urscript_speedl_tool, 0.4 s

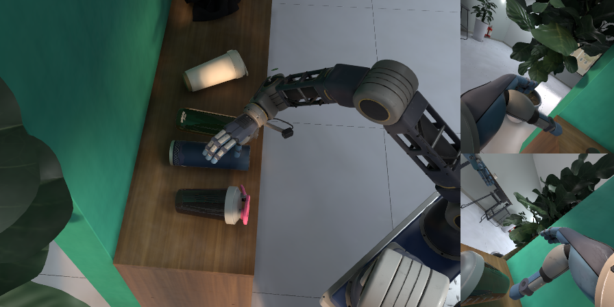R -32 1017 621, -52 71 -48, -47 -71 -53, 81, tips 13 -21 97, 18 99 98, 3 102 98, -10 101 95. L -6 986 178, -56 14 82, 83 -1 56, 81, tips 13 10 103, 18 -89 104, 3 -89 105, -11 -90 102. Camera 1845, -1 85 53, 100 2 0

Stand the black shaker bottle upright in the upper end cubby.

speedl(in_tool([0.026, -0.059, 0.095, 0.35, 0.09, -0.64]), a=5) # right
rq_move(0) # right
set_thumb([0.000, 0.019, 0.011]) # right
set_index([0.000, -0.004, 0.003]) # right
set_middle([-0.001, -0.007, 0.003]) # right
set_ring([0.000, -0.005, 0.003]) # right
speedl(in_tool([0.000, 0.000, 0.000, 0.00, 0.00, 0.00]), a=5) # left
rq_move(0) # left
set_thumb([0.000, 0.000, 0.000]) # left
set_index([0.000, 0.000, 0.000]) # left
set_middle([0.000, 0.000, 0.000]) # left
set_ring([0.000, 0.000, 0.000]) # left
